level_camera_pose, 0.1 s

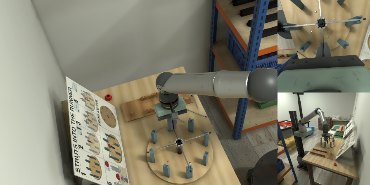R -3 1211 766, 5 99 -16, -96 0 -27, 3. Base. Camera 1313, -9 79 61, 99 11 0
R499803441505599484404500473003 B500500500

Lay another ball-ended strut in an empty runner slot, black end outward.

R499803441505599484404500472017
